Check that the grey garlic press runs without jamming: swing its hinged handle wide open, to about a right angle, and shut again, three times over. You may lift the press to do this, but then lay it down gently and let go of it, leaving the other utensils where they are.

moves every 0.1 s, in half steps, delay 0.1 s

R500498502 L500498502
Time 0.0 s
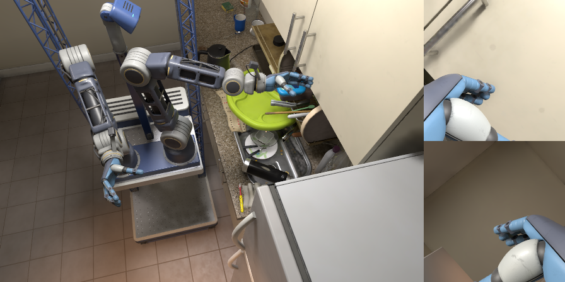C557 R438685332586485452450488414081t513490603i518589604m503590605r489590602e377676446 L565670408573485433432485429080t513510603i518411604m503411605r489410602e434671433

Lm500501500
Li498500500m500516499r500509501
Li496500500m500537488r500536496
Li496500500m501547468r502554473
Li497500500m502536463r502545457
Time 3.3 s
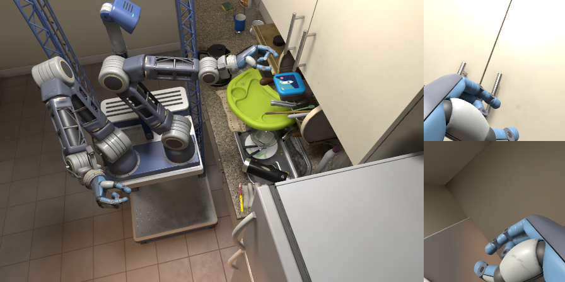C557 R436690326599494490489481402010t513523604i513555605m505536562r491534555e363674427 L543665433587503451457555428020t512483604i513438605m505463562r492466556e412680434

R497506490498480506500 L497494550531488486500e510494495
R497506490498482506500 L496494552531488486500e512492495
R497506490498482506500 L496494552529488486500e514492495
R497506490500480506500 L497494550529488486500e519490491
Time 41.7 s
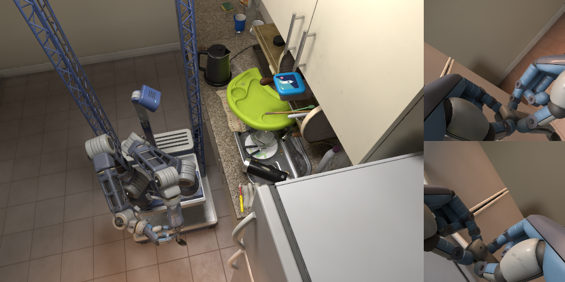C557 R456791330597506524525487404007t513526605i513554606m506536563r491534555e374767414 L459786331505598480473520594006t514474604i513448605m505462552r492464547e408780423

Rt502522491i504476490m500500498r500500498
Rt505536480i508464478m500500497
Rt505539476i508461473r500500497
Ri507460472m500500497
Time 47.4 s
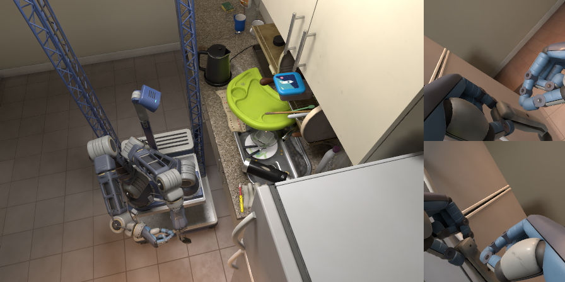C557 R454793329596507527528487405000t516540600i514544603m506537553r491536547e376767412 L462787331503599487469514594006t512474604i513448605m506462553r492464547e408780418

Rt496494505i500501502
Rt496496504i500499501 Lt510461477i509539473
Rt498498501i500498500m500500502 L500498502t512462478i508538474
R500496502502502500500t499485500i499511500m500500501 Lt515467483i507535479
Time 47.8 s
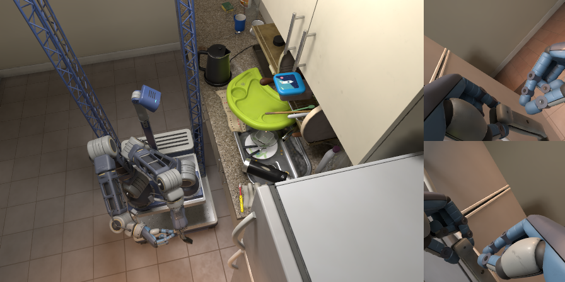C557 R454793329596507527528487405000t514535604i514547606m505536562r491534555e377767412 L462787331503599487469514594005t504472603i514448605m506462553r492464547e408780418

R500494504504504502500 Lt515469485i506532482
R502494504504504502500 Lt515471487i505529484
R502494504506506502500 Lt514472488i505528486
R502494504506506502500 Lt511473488i505527486
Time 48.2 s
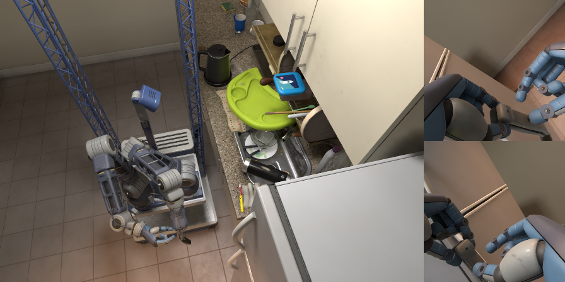C557 R454792329597507525526490404011t513522604i513556606m505536563r491534555e375767413 L462787331503599486469514594006t508474604i514448605m506462553r492464547e408780418

R500494504504504502500 Lt507472488i505526487
R504494502 Lt501473489i505525488
R510494505 Lt499474489
R516498505
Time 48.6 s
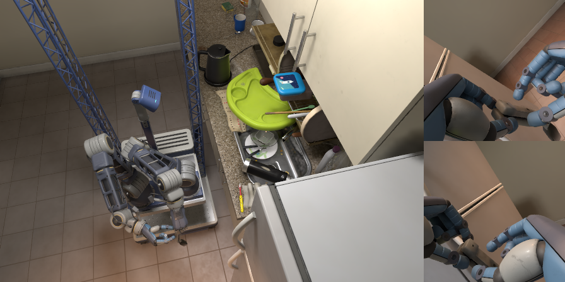C557 R454791329597508522523493403014t513521604i513557606m505536563r491534555e373768415 L462787331503599487469514594007t518475604i513448605m506462553r492464547e408780418

R516498505 Lt499474490
R514500505
R512498507
R510498505
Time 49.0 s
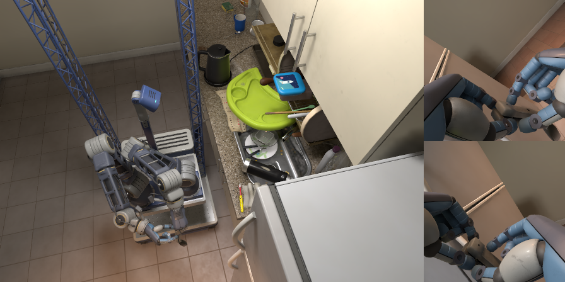C557 R458791330597508522523493403014t513520604i513557606m505536563r491534555e374768414 L462787331503599487469514594007t516475605i513448605m506462553r492464547e408780418

R506498504
hold
hold
hold
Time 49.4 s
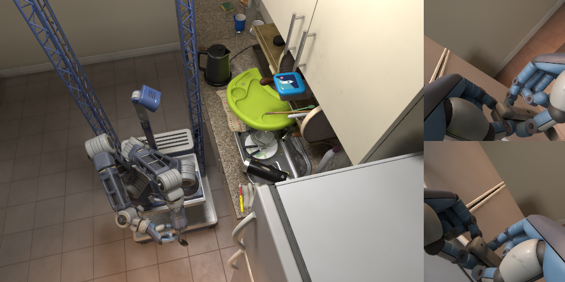C557 R459791330597508522523493403014t513520604i513557606m505536563r491534555e374767414 L462787331503599487469514594007t514475605i513448605m506462553r492464547e408780418

hold
Re488502495
Re481504491 Lt501474490i505524489
Re481504491
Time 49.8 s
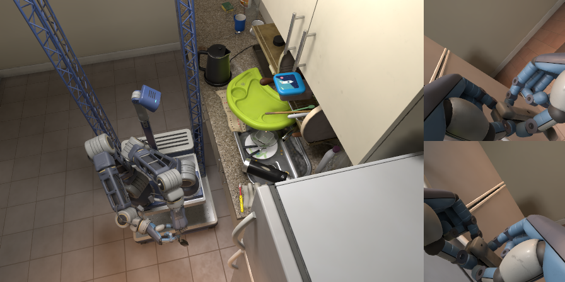C557 R459791330597508522523493403014t513520604i513557606m505536563r491534555e373768414 L462787331503599487469514594007t514475605i513448605m506462553r492464547e408780418

R502500500500496500500
R502500498496492502500
R500498498494488502500
R500498498492486501500
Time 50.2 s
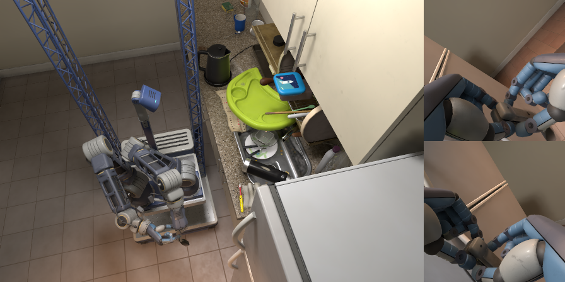C557 R459792330596508525526492404014t513520604i513557606m505536563r491534555e372768412 L462787331503599487469514594007t512475605i513448605m506462553r492464547e408780418

R502500498492486501500
R502498498494488502500e519498483
R500498500
hold
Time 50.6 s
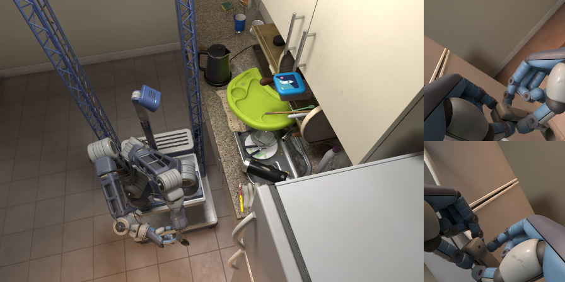C557 R459792329593511534536488407014t513520604i513557606m505536563r491534555e378767408 L462787331503599486469514594007t512475605i513448605m506462553r492464547e408780418

hold
hold
R500498506498512496500t500505500i500494500
R499500508498522494500 Lt504474489
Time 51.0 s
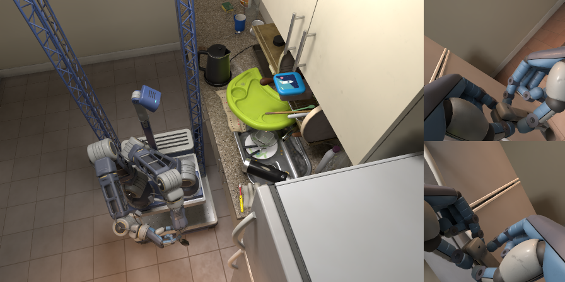C557 R459792329593511535536488408014t513520604i513557606m505536563r491534555e378767408 L462787331503599487469514594007t512475605i513448605m506462553r492464547e408780418

R498500506500518496500t500505500i500493499
R500500504t500504500i501493499
Rt500506499i501492498
Rt502522492i504477490m500500498r500500498
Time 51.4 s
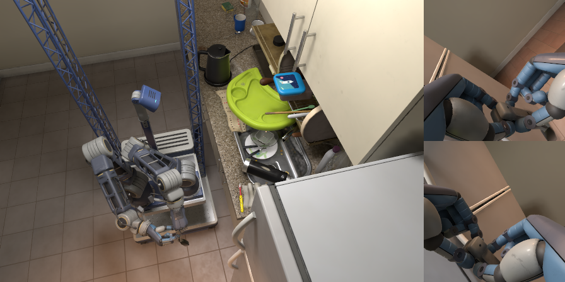C557 R459792330597508524525486404007t513524605i513552606m505536563r491534555e371768411 L462787331503599487469514594007t513475605i513448605m506462553r492464547e408780418

Rt505535481i508465478m500500497
Rt506539476i509462473r500500497
Ri509461473m500500497
Rt505537478r500500498
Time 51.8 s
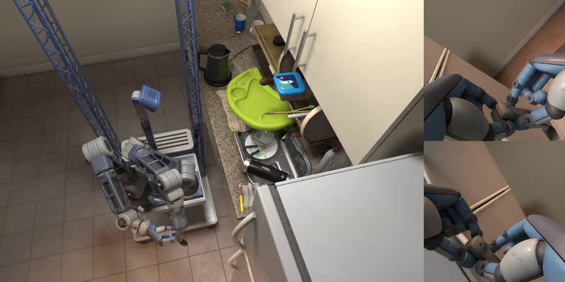C557 R459792330597508524525486404003t513528604i513550605m505536560r491534553e371768411 L462787331503599486469514594007t514475605i513448605m506462553r492464547e408780418

Rm500500497r500500498
Ri509461472r500500498
Ri508462474m500500498r500497504
Rr500500508
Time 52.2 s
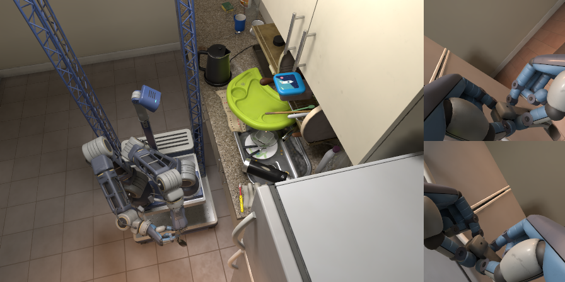C557 R459792330597508524525486404002t513529603i513550605m505537557r491534551e371768411 L462787331503599486469514594007t514475604i513448605m506462553r492464547e408780418

Rr500501509
R498498502r500501508
Rr500499506
Rr500498505
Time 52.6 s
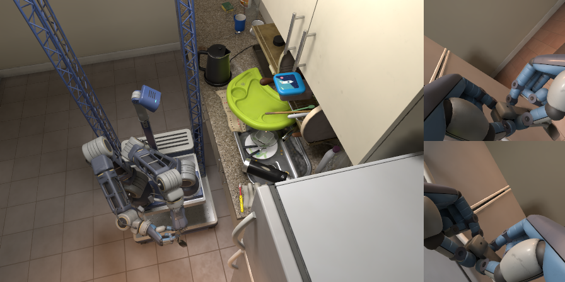C557 R459792330597508524525486404002t513529603i514550605m505537556r491533560e371768411 L462787331503599486469514594007t514475605i513448605m506462553r492464547e408780418

Rr500498505
Ri508462474r500498505
hold
hold
